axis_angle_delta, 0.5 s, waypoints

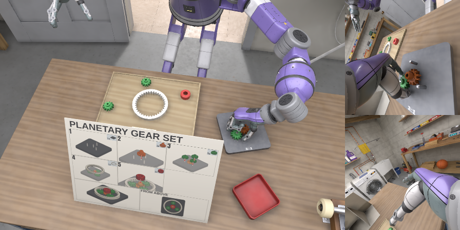R 464 -306 275, 74 41 -53, 48 -88 0, 96, tips 15 -12 123, 21 106 124, 4 106 125, -13 107 122. L 596 308 32, 36 -15 -92, 39 92 0, 29, tips 15 -16 124, 15 -78 126, 7 -43 71, -10 -41 62. Base. Camera 1100 215 905, -50 -14 -85, -27 96 0

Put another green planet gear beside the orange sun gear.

left position: -1.5 -4.1 4.4; rotation: 0.02 -0.04 1.00 1.4; gripper: 4.3; thumb: 0.0 0.9 0.1; index: 0.0 -0.9 0.0; middle: 0.0 -0.1 0.3; ring: 0.0 0.1 0.3
